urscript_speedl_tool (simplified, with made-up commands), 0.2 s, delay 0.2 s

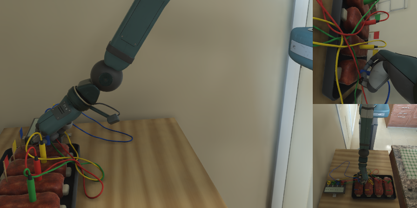R -278 377 816, -43 77 47, -71 3 -71, 1, tips 16 36 107, 18 58 109, 7 46 62. Base. Camera 444, 0 32 95, 100 0 0

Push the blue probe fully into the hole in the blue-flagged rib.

speedl(in_tool([-0.053, 0.002, -0.084, 0.10, 0.40, 0.29]), a=5)
rq_move(232)
set_thumb([-0.002, -0.005, 0.000])
set_index([0.000, 0.000, 0.000])
set_middle([-0.002, -0.001, 0.016])
set_base([-0.001, 0.000, -0.01])
